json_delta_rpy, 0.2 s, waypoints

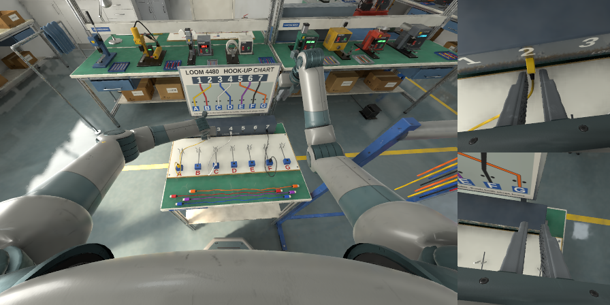R 814 -272 1117, 46 3 -88, 7 -100 0, 19. L 782 140 850, 50 4 -87, 7 -100 -1, 19. Base. Head 0 54. Camera 130 -1 1594, 58 0 -82, 0 -100 0

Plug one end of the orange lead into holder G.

{"right": {"position": {"x": 0.0, "y": 0.2, "z": 0.1}, "rotation": {"roll": -0.1, "pitch": 0.0, "yaw": 0.0}}, "left": {"position": {"x": -12.7, "y": -5.1, "z": 34.7}, "rotation": {"roll": 0.0, "pitch": 0.1, "yaw": -0.5}}, "head": {"pan": -0.1, "tilt": 0.0}}
